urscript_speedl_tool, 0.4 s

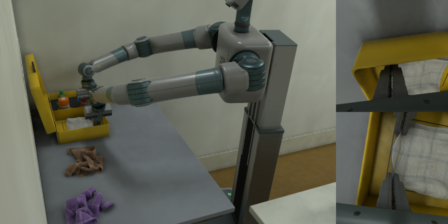R -370 1022 1709, 8 98 -19, -92 0 -40, 3. L -327 1021 1603, -17 92 36, -92 -2 -39, 4. Base. Camera 1045, 2 49 87, 100 -4 0

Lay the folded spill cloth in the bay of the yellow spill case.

speedl(in_tool([-0.002, 0.000, 0.006, 0.00, 0.00, 0.00]), a=5) # right
rq_move(248) # right
speedl(in_tool([0.004, 0.000, 0.010, 0.00, 0.00, 0.00]), a=5) # left
rq_move(248) # left
set_base([0.000, 0.000, 0.000])
